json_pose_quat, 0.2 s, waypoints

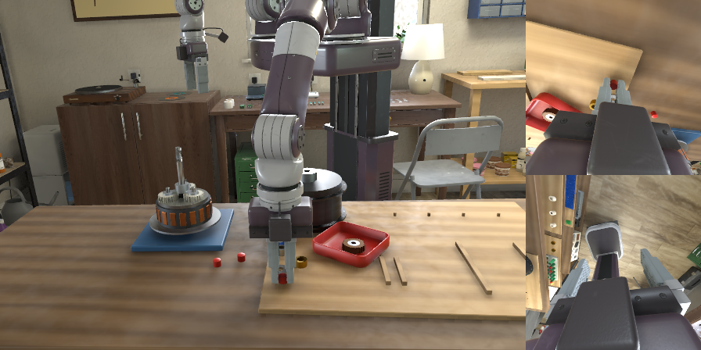R 317 -148 247, 0 0 -100, 0 -100 0, 94. L 429 539 32, 0 0 -100, 86 -51 0, 13. Base. Camera 726 1093 412, -41 -85 -32, -89 45 -4
{"right": {"position": [0.317, -0.148, 0.247], "rotation": [0.001, 1.000, 0.000, -0.001], "gripper": 0.094}, "left": {"position": [0.429, 0.539, 0.032], "rotation": [0.001, 0.869, 0.495, 0.000], "gripper": 0.013}, "base": [0.000, 0.000, 0.000]}

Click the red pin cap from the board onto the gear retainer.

{"right": {"rotation": [0.000, 1.000, 0.000, -0.001]}, "left": {"position": [0.430, 0.532, 0.066], "rotation": [0.001, 0.869, 0.495, -0.001], "gripper": 0.000}}
